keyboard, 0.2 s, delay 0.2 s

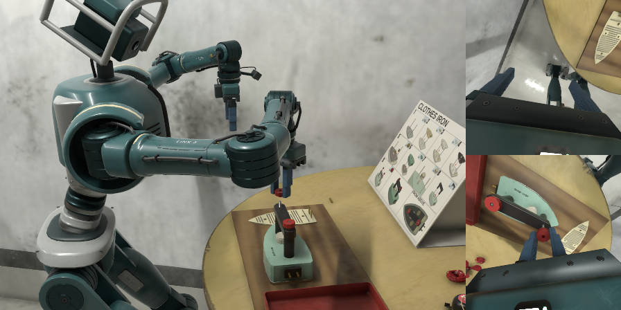R 94 515 1146, -1 100 0, -74 -1 68, 25. L -22 458 1538, 0 100 1, 10 1 -99, 110. Base. Camera 1467, -1 35 94, 100 4 0

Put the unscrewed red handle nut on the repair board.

R> d7 w9 e20 x25
